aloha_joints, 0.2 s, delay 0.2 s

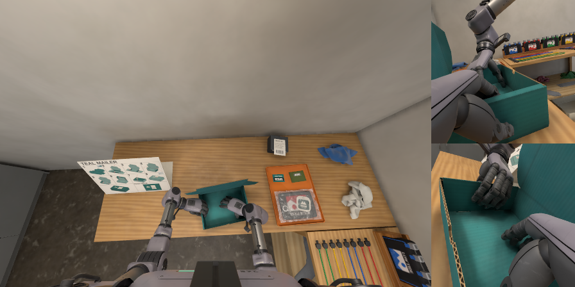R joints -27 -7 88 44 -59 -76, 151 -83 817, -20 22 -95, 58 82 6, 96, tips 15 -13 122, 26 105 125, 5 106 125, -16 108 121, -40 102 103. L joints -12 0 70 59 -90 -94, 129 79 837, -45 -39 -81, -15 92 -35, 10, tips 14 -37 125, 22 -63 124, 5 -63 122, -12 -65 121, -34 -73 109. Torso joints 706. Base. Head 0 69. Camera 216 0 1793, 36 0 -93, 0 -100 0
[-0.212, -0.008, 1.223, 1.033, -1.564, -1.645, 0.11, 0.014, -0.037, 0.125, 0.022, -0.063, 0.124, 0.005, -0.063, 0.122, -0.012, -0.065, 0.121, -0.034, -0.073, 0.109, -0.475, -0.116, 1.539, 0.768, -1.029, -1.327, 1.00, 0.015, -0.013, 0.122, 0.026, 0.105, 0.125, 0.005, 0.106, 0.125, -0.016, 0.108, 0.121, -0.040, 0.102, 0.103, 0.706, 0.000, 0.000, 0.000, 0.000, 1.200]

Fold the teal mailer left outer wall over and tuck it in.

[-0.163, -0.007, 1.113, 1.050, -1.564, -1.663, 0.00, 0.019, -0.068, 0.111, 0.022, -0.059, 0.122, 0.005, -0.063, 0.123, -0.012, -0.063, 0.120, -0.036, -0.071, 0.109, -0.454, -0.104, 1.494, 0.789, -1.023, -1.340, 0.93, 0.007, -0.007, 0.122, 0.026, 0.106, 0.125, 0.005, 0.106, 0.125, -0.014, 0.090, 0.124, -0.040, 0.102, 0.103, 0.705, 0.000, 0.000, 0.000, -0.001, 1.200]
